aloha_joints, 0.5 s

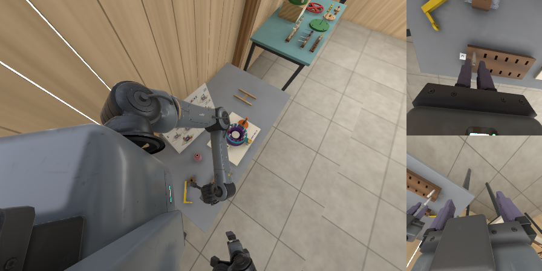R joints -29 7 -12 132 1 -103 13, 253 -197 220, 0 0 -100, 0 -100 0, 94. L joints 45 17 -105 103 -72 -48 127, 194 38 104, 0 0 -100, 73 68 0, 17. Torso joints 667. Base. Head 80 68. Camera 170 56 955, 6 37 -93, 98 -17 0
[0.789, 0.292, -1.828, 1.801, -1.251, -0.836, 2.223, 0.19, -0.501, 0.123, -0.210, 2.309, 0.023, -1.795, 0.220, 1.00, 0.667, 0.000, 0.000, 0.000, 1.397, 1.188]

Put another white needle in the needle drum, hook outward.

[0.771, 0.294, -1.843, 1.754, -1.178, -0.839, 2.146, 0.19, -0.502, 0.123, -0.209, 2.309, 0.023, -1.794, 0.219, 1.00, 0.667, 0.000, 0.000, 0.000, 1.396, 1.188]
